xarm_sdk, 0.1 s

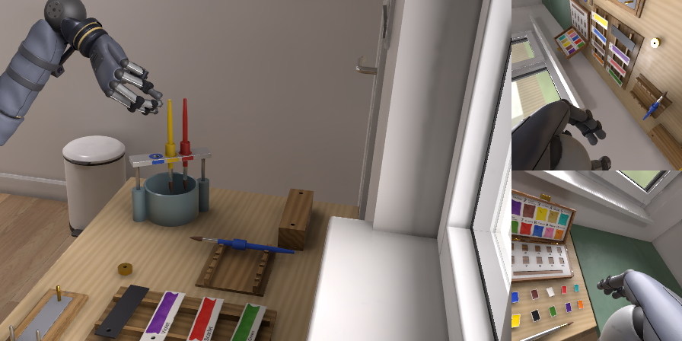R 437 61 1019, 0 0 -100, 100 0 0, 96, tips 15 -12 123, 21 106 124, 4 106 125, -13 107 122, -28 104 102. L 83 609 1036, 36 79 -49, -83 52 21, 21, tips 15 -29 124, 23 -65 125, 7 -65 125, -10 -40 66, -22 -40 59. Base. Camera 1062 119 1411, -73 54 -42, 58 82 4
right.set_servo_cartesian([436.5, 61.1, 1018.9, 180.0, 0.0, 90.0])
right.set_gripper_position(850)
right.move_thumb(14.9, -12.0, 123.1)
right.move_index(21.1, 105.6, 124.2)
right.move_middle(3.9, 106.3, 125.3)
right.move_ring(-12.5, 106.7, 121.6)
right.move_little(-28.2, 104.4, 102.2)
left.set_servo_cartesian([82.9, 608.8, 1036.2, 156.4, 57.5, -142.1])
left.set_gripper_position(190)
left.move_thumb(14.6, -28.9, 124.3)
left.move_index(23.5, -65.3, 125.5)
left.move_middle(6.7, -65.3, 125.3)
left.move_ring(-9.9, -40.1, 66.1)
left.move_little(-21.6, -39.5, 59.3)
base.move(0.0, 0.0, 0.0)

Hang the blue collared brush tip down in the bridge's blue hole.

right.set_servo_cartesian([437.0, 61.2, 1019.1, 180.0, 0.0, 90.0])
left.set_servo_cartesian([126.4, 632.5, 1032.2, 158.8, 48.8, -139.7])
left.set_gripper_position(188)
left.move_thumb(14.7, -29.5, 124.4)
left.move_index(23.3, -64.9, 125.5)
left.move_middle(6.8, -65.4, 125.3)
left.move_ring(-9.9, -40.1, 66.2)
left.move_little(-21.4, -39.5, 59.0)
base.move(0.2, 0.0, 0.0)
